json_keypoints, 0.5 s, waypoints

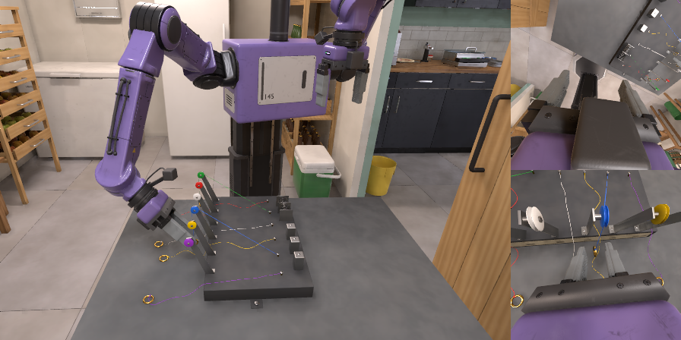R 464 -397 897, 37 62 -69, 93 -29 24, 34. L 424 -4 1181, 0 0 -100, 0 -100 0, 94. Base. Camera 1078 -482 1376, -83 33 -45, 36 93 2
{"right": {"points": [419.1, -472.1, 978.9, 438.8, -389.4, 890.0, 489.2, -405.1, 903.1]}, "left": {"points": [424.1, -3.9, 1300.7, 424.1, -60.9, 1180.7, 424.1, 53.1, 1180.7]}, "base": [0.0, 0.0, 0.000]}

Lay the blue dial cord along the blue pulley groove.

{"right": {"points": [387.9, -525.3, 1048.1, 407.5, -442.6, 959.2, 457.9, -458.3, 972.3]}, "left": {"points": [423.8, -3.9, 1300.8, 423.8, -60.9, 1180.8, 423.8, 53.1, 1180.8]}, "base": [0.1, 0.0, 0.000]}
